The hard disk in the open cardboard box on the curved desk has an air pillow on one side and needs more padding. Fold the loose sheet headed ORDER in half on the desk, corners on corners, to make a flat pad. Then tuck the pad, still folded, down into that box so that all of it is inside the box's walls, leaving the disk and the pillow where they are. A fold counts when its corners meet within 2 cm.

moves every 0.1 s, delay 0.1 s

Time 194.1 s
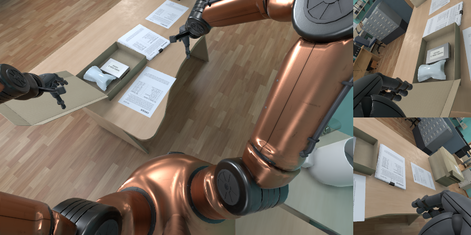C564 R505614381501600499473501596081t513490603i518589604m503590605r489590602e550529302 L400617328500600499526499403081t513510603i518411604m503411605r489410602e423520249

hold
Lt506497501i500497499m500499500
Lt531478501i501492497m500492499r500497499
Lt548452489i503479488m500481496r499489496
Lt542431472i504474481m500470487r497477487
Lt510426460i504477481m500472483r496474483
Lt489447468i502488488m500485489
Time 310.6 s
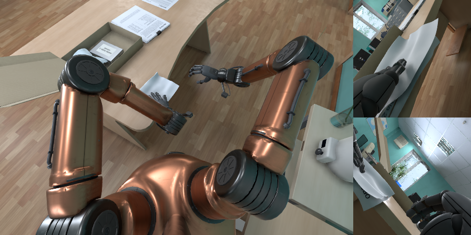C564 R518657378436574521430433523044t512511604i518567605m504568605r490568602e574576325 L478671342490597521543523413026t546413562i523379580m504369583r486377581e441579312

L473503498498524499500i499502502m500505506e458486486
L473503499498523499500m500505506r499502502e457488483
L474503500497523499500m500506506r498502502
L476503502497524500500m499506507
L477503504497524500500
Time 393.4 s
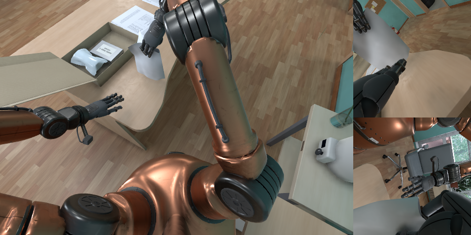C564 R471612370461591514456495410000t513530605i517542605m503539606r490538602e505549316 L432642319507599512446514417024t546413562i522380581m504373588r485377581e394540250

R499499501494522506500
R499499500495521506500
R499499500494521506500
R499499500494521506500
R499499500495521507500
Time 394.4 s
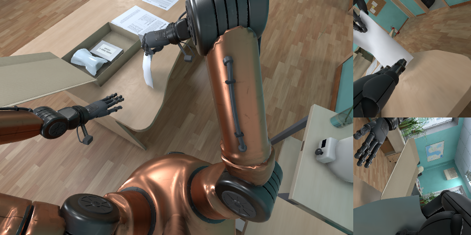C564 R470611371455584529411460477000t513530605i517542605m503538606r490538602e513535307 L432642319507599511446514417024t546413562i522380581m504373588r485377581e394540251

R503505499499516516500
R504506499501514517500
R504506499501514518500
R504507499501514519500
R504507498501514519500e499515514
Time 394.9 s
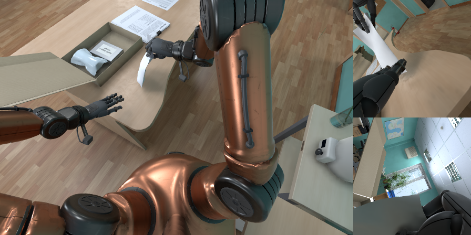C564 R471614370441568544425434502000t514530605i517542605m503538606r490538602e518536309 L432642319507599512446514417024t546413562i522380581m504373588r485377581e394540250

R504507499501513518500
R503506499501513517500
R503506499501512516500
R502504499501507510500
hold
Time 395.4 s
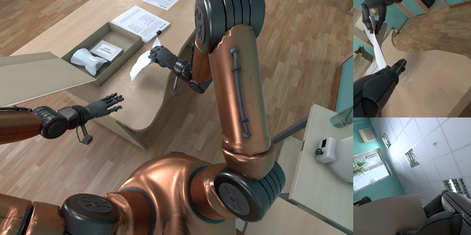C564 R473616370435549559450415515000t514530605i517542605m503538605r490538602e518544317 L432642319507599512447514417024t546413562i522380581m504373588r485377581e394540250

hold
R500499500
hold
hold
hold
R500499500
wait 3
R496506499500495501500
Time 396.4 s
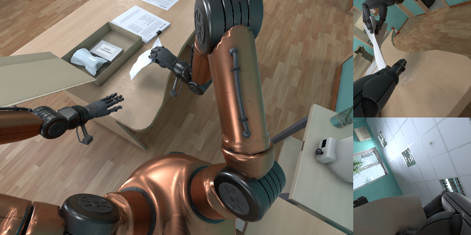C564 R473616371435546560452413515000t514530605i517542605m503538605r490538602e518545318 L432642319507599512447514417024t546413562i522380581m504373588r485377581e394540250

R492514499500489502500
R492519499500487502500
R493520499501487502500
R497521498501489501500
R502522498500492501500
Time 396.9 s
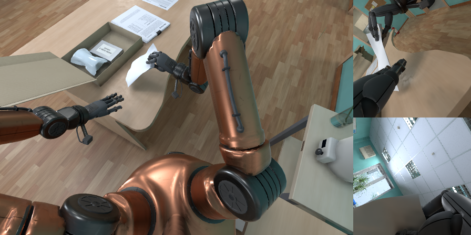C564 R470623370425545549453412508000t514530605i517542605m503538605r490538602e516555324 L432642319507599512447514417024t546413562i522380581m504373588r485377581e394540250

R506521499
R508520500500499500500e510517510
R508519499e512516510
R508518499500499500500e513515509
R508517499e514514508
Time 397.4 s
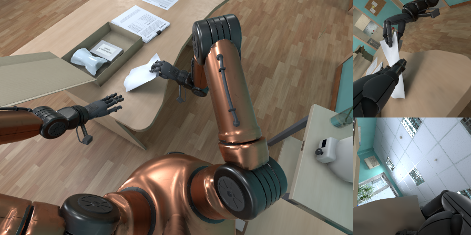C564 R472635369420543542453412503000t514530605i517542605m503538605r490538602e519565330 L432642319507599512447514417024t546413562i522380581m504373588r485377581e394540250

R508515499e511513506
R507513498e511511505
R505512499e514510505
R504507500e510506503
Re503502501
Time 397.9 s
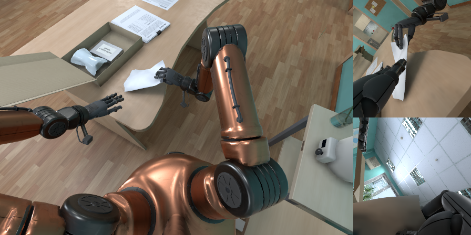C564 R475643368420543541453412503000t514530605i517542605m503538605r490538602e526573334 L432642319507599512447514417024t546413562i522380581m504372588r485377581e394540250

hold
hold
Lm500499498
hold
R500501499 L500500501500501500500m500498497
R500505498500501500500 L500502505500503500500m500498497
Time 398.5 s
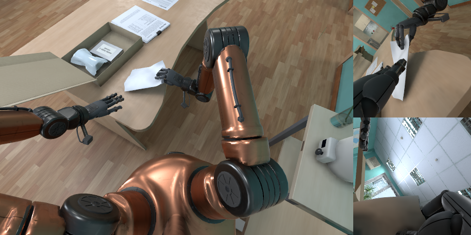C564 R476644368420543541453412503000t514530605i517542605m503538605r490538602e527573334 L432642319507599511446514417024t546413562i522380581m504373589r485377581e394540250

R499508498 L502507508500505499500e471534493
R498510497500502500500 L499507512501506500500e458556484
R497511494500503500500 L496505516502506500500e461562485
R497511491500505500500 L496505518502507499500e474555495
R497510489500506500500 L499507518501508499500e483548503
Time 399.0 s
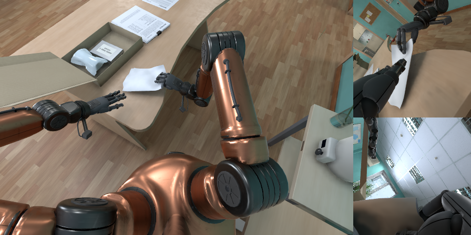C564 R475649366422543544454412505000t514530605i517542605m503538605r490538602e526577335 L431645326509599512438515423024t546413562i522380581m504374589r485377581e379561246

R495509488500507499500 L499507518501508499500e489542507
R493508488500507499500e504506501 L499507517501508499500e493536510
R493508488500506499500e508507502 L500506514501507500500e497527510
R493508489500506499500e501507501 L500503508
R493508489500506498500e497507501 L500501502500501500500
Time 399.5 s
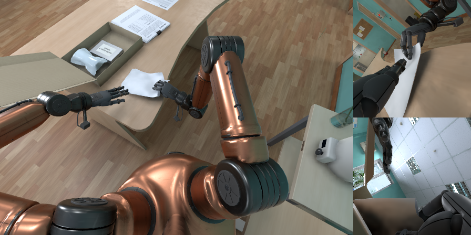C564 R472654360428544554453412510000t514530605i517542605m503538605r490538602e527580335 L431648334512599512428517432024t546413562i522380581m504374589r485377581e373582249

R493507490499506498500e493506500
R495506493499505499500e493505500
R497504496e496505500
Re500502500
hold
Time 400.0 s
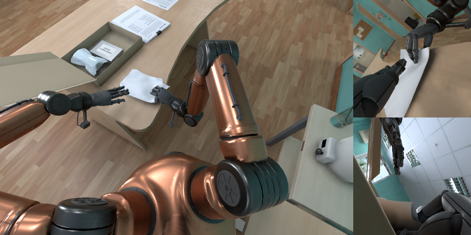C564 R470657357434546559452413515000t514530605i517542605m503538605r490538602e524583336 L431649335512599512428517433024t546413562i522380581m504374589r485377581e373584249

hold
hold
R500498500t500514495i500492497m500498498r500501500 L508506513
Rt499504498i501502500m500508500r499510501 L517514527
R500498501t499492499i501515501m500517501r499519501 L521519533
R500496500t499486499i501516500m500525502r500519500 L519521531
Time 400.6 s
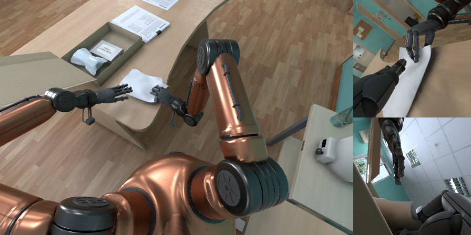C564 R470656357434546559452413515000t514530605i517543606m503540605r489541603e524583336 L435652340512599512428517433024t546413562i522380581m504374589r485377581e375585257

R500495499t499485500i500518499m500518500r501512499 L514525522
R500496500t500492500i500510499m500509499r501509499 L509528513
R500497500t500497500 L506528508500501500500
R500497499i500501500 L504525505e504524507
R500497499 L502516502m500497496e502516503
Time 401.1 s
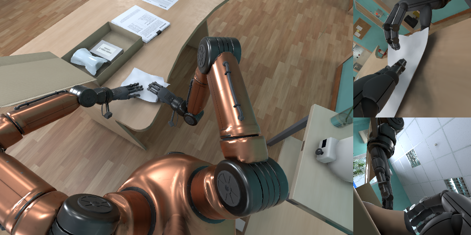C564 R470655357434546559452413515034t513516605i518563605m503563605r490562602e525581335 L441666351513599511428517433024t546413562i522380581m504373588r485377581e380594271

R500498500 Le500504500
R501498499 Li500501501m500499498
R503496498 L500502500i501501502m500500499
R506498495 Lm500500499
R510499492e513500502 Lm500501499
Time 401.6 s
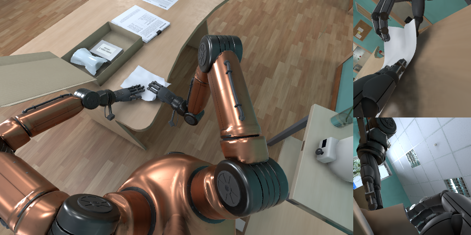C564 R470653356434546559452413515035t513515605i518563605m503563605r490563602e525579335 L442669352514598513428519434026t546413562i522379580m504369583r485377581e380598271

R515500488e522502503 L500501499499501501500i500502502m500501500
R518501484e527504503 Lm499502500
R520503481500500500500e530509502 Lm500501499
R523504480e535510501 Li501502502m500501499
R525506479e539514499 Li501502503m500503501
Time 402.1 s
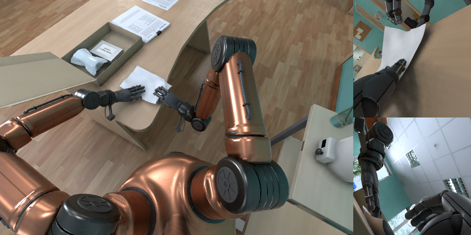C564 R477654350434547559452413515035t513516605i518563605m503563605r490563602e536582336 L442670352514598513427519434026t546413562i522379581m503368582r485377580e380599271

R524506479e540514497
R520506481e536515495 Lm500503503
R516505486e528511495
R509503493e514506497 Lm500503505
Re505501499 Lm500503505
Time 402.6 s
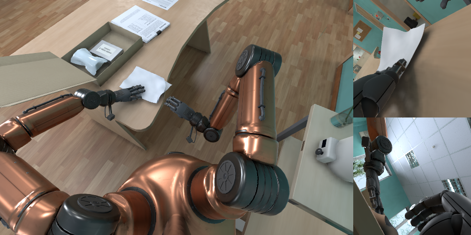C564 R490657339434546559452413515035t513516605i518563605m503563605r490563602e556590335 L442670352514598512427518434026t546413562i522379581m503370582r485377580e380599271

Lm500504506
hold
Lm500505507
Li501502502m500505507
R500500500
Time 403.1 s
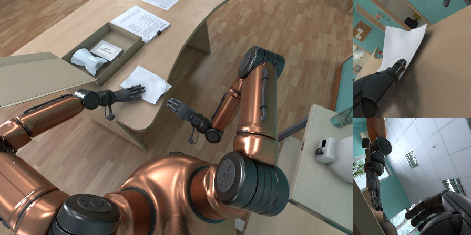C564 R490657338434546559453413515035t513516605i518563605m503563605r490563602e557590334 L442670352514598513427519434026t546413562i522379581m504370583r485377580e380599271

Li501502501
Li501502501
Lm500506507
hold
hold
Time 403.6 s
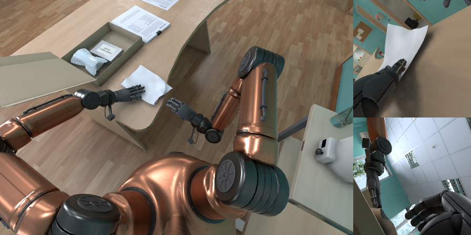C564 R490657338434546559453413515035t513516605i518563605m503563605r490563602e557590334 L442669352514598513427519434025t546413562i523381582m504370584r485377580e380599271

Li500501502m500507507
hold
Li499500501m500507507
Li499500500
Lm500507508
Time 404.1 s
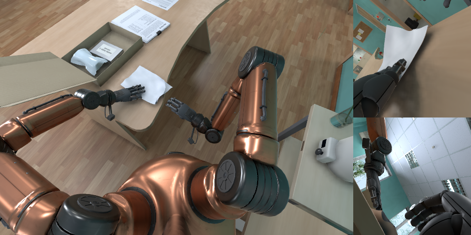C564 R490657338434546559453413515035t513516605i518563605m503563605r490563602e557590334 L442669352514598513427519434025t546413562i523380582m503370585r485377580e380599271

R501500501499500499500t500493500i500507500m500507500r500507500 L499503499498499502500
R506497504496498499500t500481500i500519500m500519500r500519500 L501504496498495502500i499500500
R511493507492496499500t500475499i500525499m500524500r500523500 L505503490498493501500i499500500m500508508e506468511
R514491509490496498500m500519499r500518499 L508504486497493501500m500509509e501484502
R514491509489495498500m500510499r500510499 L508504487498492501500e495510492
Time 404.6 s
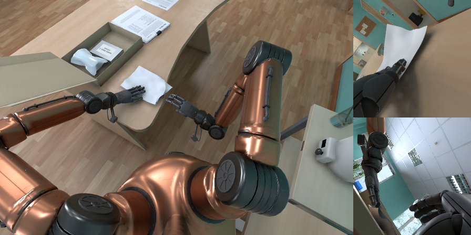C564 R493656340433552552451415520076t513495605i518584605m503583606r490584603e558585333 L444670350513598514432519429025t546413562i522380581m502370584r485377580e381593272

R512491511489494497500 L507505488498491501500m503510510e493526486
R510491515491493497500 L506504489498490502500e494532484
R507491519493492496500 L506504489498490502500i501501501m503511511e497531486
R504492522495491495500 L507504489499491501500m504511512
R501491523496490495500 L507504489498491501500m504512512
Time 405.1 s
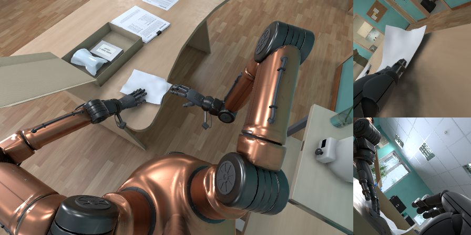C564 R499652347431564534442423527081t513490603i518589604m503589605r490590602e559569329 L448670345511598517445520419026t546413562i522379581m502369583r485377580e378606265

R499491524497490495500 L507504490498491501500m504512512
R498493523498491495500 L508504490498491502500m503513512
R499494519499493496500 L507504489498491502500m503513512
R499496511499496498500 L507505489498491501500m503513513
L507505491497492501500m503513513
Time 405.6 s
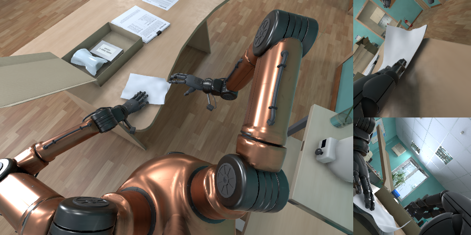C564 R499648358432571520432429520081t513490603i518589604m503589605r490590602e555561328 L452670340508598520460521411025t546413562i523380581m503370584r485377580e379620259

L504504494497495501500
Lm503514514
Lm503515514
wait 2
Lm503516514
hold
Lm502516514
hold
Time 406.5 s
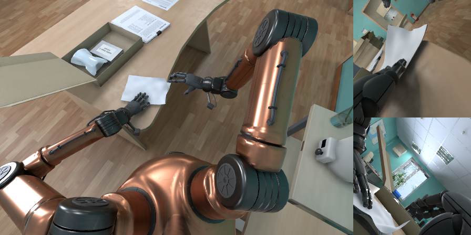C564 R499648359432571519432429520081t513490603i518589604m503589605r490590602e554561328 L454670339507598521466522409025t546413562i523380581m504370584r485377580e381625258

Lm502516514
Lm502516515
hold
hold
Lm501516515
hold
Lm501517515
Li500499500
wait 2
Li500500499m501517514
Li500501500
hold
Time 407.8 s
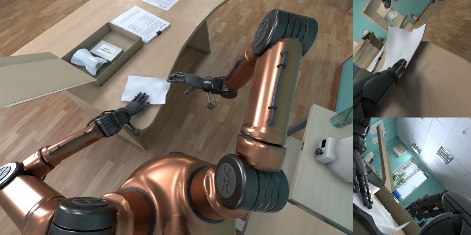C564 R498648359432571519432429520081t513490603i518589604m503589605r490590602e554561328 L454670339507597521466522409025t546413562i523379581m504371586r485377580e381625258

hold
hold
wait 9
R494504498500499500500 L499505498496502501500m502517515
R487509496500498500500 L499505498496504501500
R483514496500496500500 L499505498497505501500
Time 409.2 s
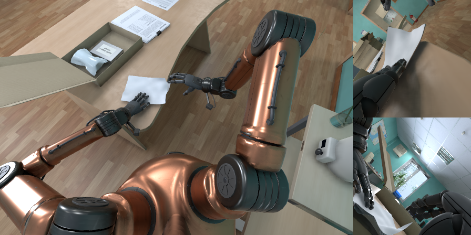C564 R497649358432571519432429519081t513490603i518589604m503589605r490590602e554562328 L454670339508598521464522409025t546413562i523380581m503371585r485377580e380625258

R485518497500496500500 L500505498497505501500
R491521500500496500500 L500505498496504501500
R497522504500496500500 Lm505516514
R502518508500497500500
R505514512 L500506498
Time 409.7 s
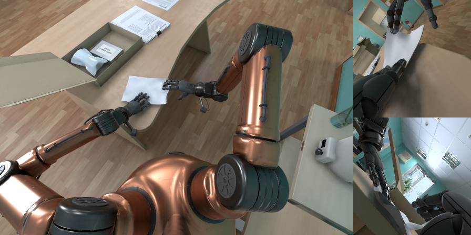C564 R491660358430571513431429514081t513490603i518589604m503589605r490590602e550571333 L454670339509597521459523412024t546413562i523380581m502372586r485377580e379622258

R506513514 Lm506516514
R505513514
R503513513 Lm506516514
R502513512 Lm506516514
R501511508
